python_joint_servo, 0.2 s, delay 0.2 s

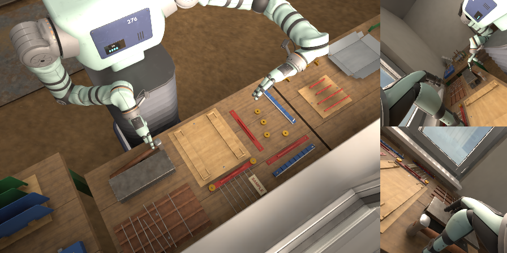R joints -8 9 -45 135 -2 -99 76, 306 -74 106, 15 8 -99, 98 -14 14, 59, tips 13 -11 103, 13 86 105, 5 36 63. L joints 27 70 -10 92 159 -93 -40, 437 313 293, 1 -44 -90, -16 89 -43, 81, tips 13 11 103, 18 -86 105, 3 -90 105. Torso joints 261. Base. Camera 708 -135 1001, -37 22 -90, 52 85 0
right.servo_j([-0.143, 0.157, -0.791, 2.349, -0.041, -1.737, 1.331])
right.gripper.move(0.059)
right.move_thumb(0.013, -0.011, 0.103)
right.move_index(0.013, 0.086, 0.105)
right.move_middle(0.005, 0.036, 0.063)
left.servo_j([0.464, 1.230, -0.174, 1.602, 2.779, -1.625, -0.691])
left.gripper.move(0.081)
left.move_thumb(0.013, 0.011, 0.103)
left.move_index(0.018, -0.086, 0.105)
left.move_middle(0.003, -0.090, 0.105)
torso.move(0.261)
base.move(0.000, 0.000, 0.000)

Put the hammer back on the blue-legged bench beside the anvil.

right.servo_j([-0.127, 0.183, -0.777, 2.357, 0.018, -1.721, 1.290])
right.gripper.move(0.056)
right.move_thumb(0.013, -0.007, 0.104)
right.move_index(0.013, 0.082, 0.105)
right.move_middle(0.005, 0.036, 0.062)
left.move_index(0.018, -0.090, 0.104)
